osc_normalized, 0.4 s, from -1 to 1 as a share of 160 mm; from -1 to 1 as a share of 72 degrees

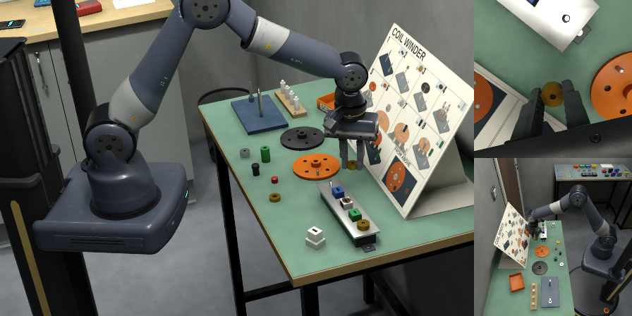R 568 114 54, 0 0 -100, -99 15 0, 23. Base. Camera 694 -1389 968, -22 84 -50, 98 19 -10

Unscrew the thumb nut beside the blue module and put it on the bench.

[0.008, 0.008, -0.212, 0.004, 0.000, -0.032, 1.00, 0.000, 0.000, 0.000]
